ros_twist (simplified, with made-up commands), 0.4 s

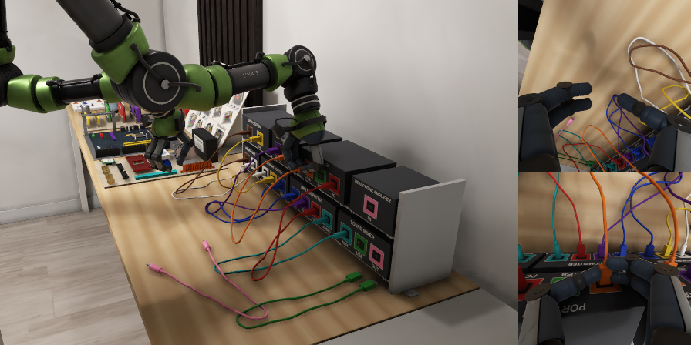R 620 -110 922, -2 16 -99, -14 98 16, 6, tips 0 -12 126, 12 10 129, -12 13 131. L 382 110 896, 2 -3 -100, 87 49 0, 32, tips 0 25 130, 12 -24 131, -12 -24 131. Base. Camera 114 -978 1305, 39 85 -36, 91 -42 0

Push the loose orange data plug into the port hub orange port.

right_twist: {linear: {x: 0.019, y: 0.001, z: 0.008}, angular: {x: 0.00, y: -0.01, z: 0.00}}
right_gripper: {position: 0.000}
right_thumb: {thumb_x: 0.000, thumb_y: 0.000, thumb_z: 0.000}
right_index: {index_x: 0.000, index_y: 0.000, index_z: 0.000}
right_middle: {middle_x: 0.000, middle_y: 0.000, middle_z: 0.000}
left_twist: {linear: {x: -0.004, y: 0.000, z: 0.002}, angular: {x: 0.00, y: 0.00, z: 0.00}}
left_gripper: {position: 0.032}
left_thumb: {thumb_x: 0.000, thumb_y: 0.000, thumb_z: 0.000}
left_index: {index_x: 0.000, index_y: 0.000, index_z: 0.000}
left_middle: {middle_x: 0.000, middle_y: 0.000, middle_z: 0.000}
cmd_vel: {linear: {x: -0.001, y: 0.000}, angular: {z: -0.001}}
